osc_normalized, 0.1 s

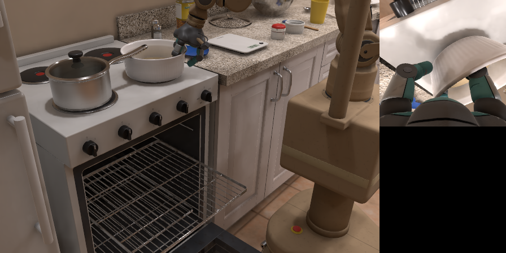R 462 393 973, 25 23 -94, 70 63 34, 42, tips 0 -32 120, 27 15 120, -27 15 120. Camera -439 1291 1414, 61 -63 -49, -72 -69 0

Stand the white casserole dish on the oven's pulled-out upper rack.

[0.004, 0.002, -0.009, 0.000, 0.000, 0.000, 0.52, 0.000, 0.009, 0.000, -0.008, -0.004, 0.000, 0.008, -0.004, 0.000]
